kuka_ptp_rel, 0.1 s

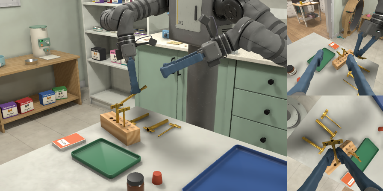R joints 79 -4 -80 75 -128 95 -108, 500 210 150, 0 31 -95, 40 87 29, 7. L joints -21 57 37 125 -103 66 -51, 479 381 264, 73 -54 -43, -64 -76 -13, 68. Camera 1007 1129 526, -47 -81 -36, -86 51 -2

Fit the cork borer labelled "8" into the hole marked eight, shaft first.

R: PTP_REL {A1 -0.36, A2 0.08, A3 1.63, A4 -1.67, A5 1.10, A6 -0.11, A7 1.04}
R: GRIP(6.8)
L: PTP_REL {A1 3.91, A2 3.98, A3 -4.94, A4 -0.22, A5 1.01, A6 -0.90, A7 1.14}
